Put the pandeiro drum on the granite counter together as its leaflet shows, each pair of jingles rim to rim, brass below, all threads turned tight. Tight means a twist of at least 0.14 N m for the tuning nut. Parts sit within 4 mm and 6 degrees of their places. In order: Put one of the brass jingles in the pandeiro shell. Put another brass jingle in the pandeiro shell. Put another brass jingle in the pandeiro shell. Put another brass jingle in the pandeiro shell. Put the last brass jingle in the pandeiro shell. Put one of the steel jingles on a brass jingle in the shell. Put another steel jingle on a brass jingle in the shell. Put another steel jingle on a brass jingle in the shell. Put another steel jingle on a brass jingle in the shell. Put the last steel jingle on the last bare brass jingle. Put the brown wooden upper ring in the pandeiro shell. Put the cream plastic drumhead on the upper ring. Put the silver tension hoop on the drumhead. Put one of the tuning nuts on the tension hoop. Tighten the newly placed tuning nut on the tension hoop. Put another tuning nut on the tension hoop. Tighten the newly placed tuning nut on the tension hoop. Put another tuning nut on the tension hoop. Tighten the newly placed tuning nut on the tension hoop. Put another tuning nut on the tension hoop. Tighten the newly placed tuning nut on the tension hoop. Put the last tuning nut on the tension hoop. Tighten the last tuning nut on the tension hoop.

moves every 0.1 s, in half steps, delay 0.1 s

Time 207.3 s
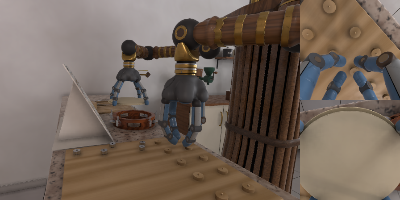C509 R472540491500600501453501412196t500383675i616499675m500615676r384500675e496465594 L524546374500600500593500538028t500524679i524500679m500476679r477500679e611476317

R565502415498492499500e463510425
R562504418498492499500e465508424
R554506430499492497500e471510426
R545504446500492500500e478508440
R532502462498494499500e486506457
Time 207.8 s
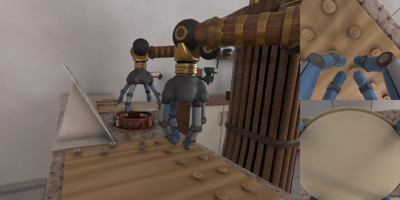C509 R488541469500600501459501409196t500383675i616499675m500615676r384500675e486467574 L524546373500600500593500538028t500524679i524500679m500476679r477500679e611476316

R522502475498496499500e491508474
R512500488
R505500498498498499500
hold
hold
